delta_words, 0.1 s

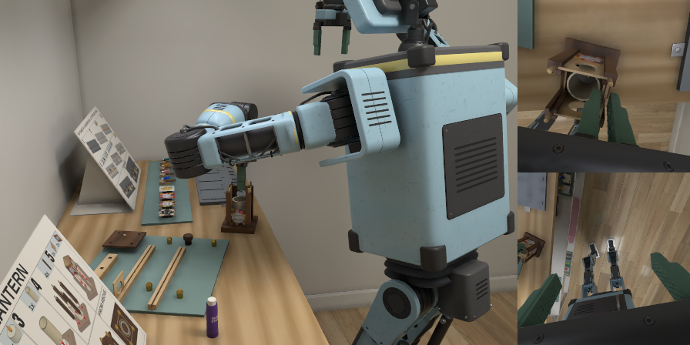R 229 87 1487, 0 100 0, 80 0 60, 110. L -45 458 1265, -1 100 0, 11 0 99, 10. Base. Camera 578, 0 31 95, 100 -1 0

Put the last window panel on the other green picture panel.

R right 0 L up 19 tipaway 0 B500500500
